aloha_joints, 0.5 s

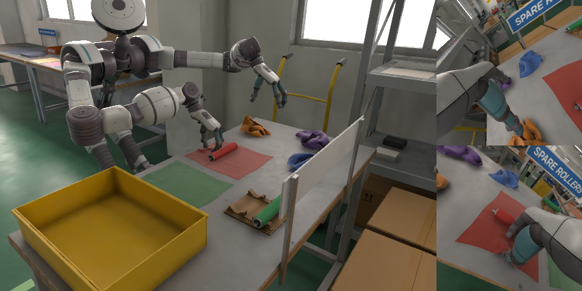R joints 105 32 -81 116 41 -92 82, 698 15 870, -1 0 -100, 100 -3 -1, 39, tips 21 28 153, 30 87 154, 5 88 154. L joints 112 52 -65 102 59 -85 50, 823 263 1042, -1 0 -100, -100 -7 1, 119, tips 22 14 152, 30 -130 154, 6 -130 154. Torso joints 369. Base. Camera 1516 -961 1465, -56 71 -42, 78 62 1
[1.947, 0.905, -1.129, 1.786, 1.026, -1.476, 0.866, 1.00, 0.022, 0.014, 0.152, 0.030, -0.130, 0.154, 0.006, -0.130, 0.154, 1.832, 0.555, -1.415, 2.030, 0.710, -1.603, 1.425, 0.33, 0.021, 0.028, 0.153, 0.030, 0.087, 0.154, 0.005, 0.088, 0.154, 0.369, 0.000, 0.000, 0.000]

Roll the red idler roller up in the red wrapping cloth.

[1.947, 0.905, -1.129, 1.785, 1.026, -1.476, 0.865, 1.00, 0.022, 0.014, 0.152, 0.030, -0.130, 0.154, 0.006, -0.130, 0.154, 1.830, 0.552, -1.416, 2.025, 0.710, -1.601, 1.424, 0.24, 0.021, 0.033, 0.153, 0.030, 0.082, 0.155, 0.006, 0.083, 0.154, 0.369, 0.000, 0.000, 0.000]
